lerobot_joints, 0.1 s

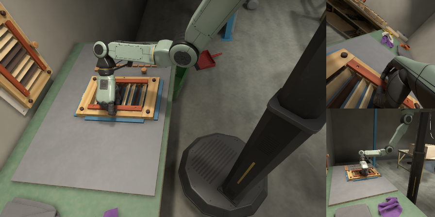R joints -28 22 65 38 -94 -100, 447 339 44, -2 3 -100, -63 78 4, 11, tips 22 35 129, 24 76 131, 8 54 76, -13 52 68. Torso joints 772. Base. Camera -122 488 746, 48 -34 -81, -68 -72 -10
{"j1.pos": -28.2, "j2.pos": 22.1, "j3.pos": 64.8, "j4.pos": 38.5, "j5.pos": -94.3, "j6.pos": -100.4, "grip.pos": 10, "thumb_x.pos": 22.3, "thumb_y.pos": 34.7, "thumb_z.pos": 128.8, "index_x.pos": 23.6, "index_y.pos": 75.5, "index_z.pos": 131.0, "middle_x.pos": 8.3, "middle_y.pos": 54.1, "middle_z.pos": 75.8, "ring_x.pos": -13.4, "ring_y.pos": 52.0, "ring_z.pos": 67.6, "t1.pos": 772.5, "forward.pos": 0.0, "left.pos": 0.0, "turn_left.pos": 0.0}

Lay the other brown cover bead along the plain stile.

{"j1.pos": -28.2, "j2.pos": 22.1, "j3.pos": 64.9, "j4.pos": 38.5, "j5.pos": -94.3, "j6.pos": -100.4, "grip.pos": 12, "thumb_x.pos": 22.3, "thumb_y.pos": 30.7, "thumb_z.pos": 128.8, "index_x.pos": 23.1, "index_y.pos": 78.5, "index_z.pos": 130.5, "middle_x.pos": 8.3, "middle_y.pos": 53.7, "middle_z.pos": 76.0, "ring_x.pos": -13.4, "ring_y.pos": 52.1, "ring_z.pos": 67.6, "t1.pos": 772.5, "forward.pos": 0.0, "left.pos": 0.0, "turn_left.pos": 0.0}
